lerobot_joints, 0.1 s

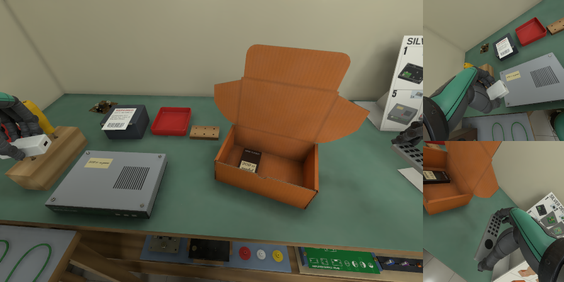R joints 57 113 -45 130 98 -46 11, 418 -363 159, 2 0 -100, 97 24 2, 96, tips 15 -23 117, 22 112 121, 4 112 123, -12 105 122, -28 103 103. L joints 76 116 -48 138 90 -75 47, 353 388 202, -10 -2 -99, -94 -32 11, 31, tips 15 -25 124, 21 -72 124, 4 -70 125, -12 -69 122, -27 -70 109. Torso joints 205. Base. Head 7 34. Camera 162 11 436, 71 10 -70, 12 -99 -2
{"right_j1.pos": 57.0, "right_j2.pos": 113.4, "right_j3.pos": -44.7, "right_j4.pos": 129.5, "right_j5.pos": 97.8, "right_j6.pos": -46.2, "right_j7.pos": 11.2, "right_grip.pos": 100, "right_thumb_x.pos": 15.4, "right_thumb_y.pos": -23.2, "right_thumb_z.pos": 117.4, "right_index_x.pos": 21.6, "right_index_y.pos": 111.6, "right_index_z.pos": 121.4, "right_middle_x.pos": 4.2, "right_middle_y.pos": 111.8, "right_middle_z.pos": 122.7, "right_ring_x.pos": -12.1, "right_ring_y.pos": 104.8, "right_ring_z.pos": 122.0, "right_little_x.pos": -28.5, "right_little_y.pos": 102.8, "right_little_z.pos": 103.2, "left_j1.pos": 76.1, "left_j2.pos": 116.3, "left_j3.pos": -47.6, "left_j4.pos": 137.5, "left_j5.pos": 89.9, "left_j6.pos": -74.5, "left_j7.pos": 46.5, "left_grip.pos": 32, "left_thumb_x.pos": 14.7, "left_thumb_y.pos": -25.4, "left_thumb_z.pos": 124.0, "left_index_x.pos": 21.4, "left_index_y.pos": -71.7, "left_index_z.pos": 124.5, "left_middle_x.pos": 3.7, "left_middle_y.pos": -70.3, "left_middle_z.pos": 125.3, "left_ring_x.pos": -12.4, "left_ring_y.pos": -68.7, "left_ring_z.pos": 121.8, "left_little_x.pos": -27.0, "left_little_y.pos": -69.8, "left_little_z.pos": 109.2, "t1.pos": 204.8, "forward.pos": 0.0, "left.pos": 0.0, "turn_left.pos": 0.0, "pan.pos": 6.8, "tilt.pos": 34.5}

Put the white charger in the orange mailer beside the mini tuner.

{"right_j1.pos": 61.0, "right_j2.pos": 113.9, "right_j3.pos": -48.4, "right_j4.pos": 128.6, "right_j5.pos": 108.4, "right_j6.pos": -47.2, "right_j7.pos": -6.6, "right_grip.pos": 100, "right_thumb_x.pos": 14.4, "right_thumb_y.pos": -13.2, "right_thumb_z.pos": 119.9, "right_index_x.pos": 20.6, "right_index_y.pos": 92.6, "right_index_z.pos": 126.5, "right_middle_x.pos": 4.2, "right_middle_y.pos": 104.9, "right_middle_z.pos": 123.7, "right_ring_x.pos": -12.2, "right_ring_y.pos": 104.7, "right_ring_z.pos": 122.1, "right_little_x.pos": -28.5, "right_little_y.pos": 103.0, "right_little_z.pos": 103.3, "left_j1.pos": 72.0, "left_j2.pos": 101.7, "left_j3.pos": -41.8, "left_j4.pos": 135.6, "left_j5.pos": 86.5, "left_j6.pos": -78.6, "left_j7.pos": 46.5, "left_grip.pos": 16, "left_thumb_x.pos": 12.6, "left_thumb_y.pos": -47.3, "left_thumb_z.pos": 117.0, "left_index_x.pos": 21.0, "left_index_y.pos": -64.4, "left_index_z.pos": 123.5, "left_middle_x.pos": 4.2, "left_middle_y.pos": -58.2, "left_middle_z.pos": 121.6, "left_ring_x.pos": -11.7, "left_ring_y.pos": -64.9, "left_ring_z.pos": 120.9, "left_little_x.pos": -27.1, "left_little_y.pos": -70.5, "left_little_z.pos": 109.1, "t1.pos": 204.8, "forward.pos": -0.2, "left.pos": -0.1, "turn_left.pos": 0.0, "pan.pos": 6.8, "tilt.pos": 34.4}
